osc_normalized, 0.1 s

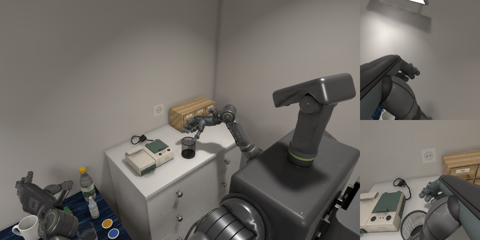R 657 -171 131, 17 67 -72, 97 -25 0, 100, tips 18 -3 148, 25 114 149, 4 115 149, -15 114 145, -32 109 129. L 665 510 222, 81 -47 -36, -58 -75 -32, 114, tips 18 13 147, 25 -124 148, 5 -124 149, -15 -125 145, -33 -123 122. Camera -83 527 791, 66 -56 -49, -65 -76 -1

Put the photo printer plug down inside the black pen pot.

[0.016, 0.005, 0.029, 0.000, 0.000, 0.000, -0.83, 0.000, 0.000, 0.000, 0.000, 0.000, 0.000, 0.000, 0.000, 0.000, 0.000, 0.000, 0.000, 0.000, 0.000, 0.000, 0.000, 0.000, 0.000, 0.000, 0.000, 0.000, -1.00, 0.000, 0.000, 0.000, 0.000, 0.000, 0.000, 0.000, 0.000, 0.000, 0.000, 0.000, 0.000, 0.000, 0.000, 0.000]
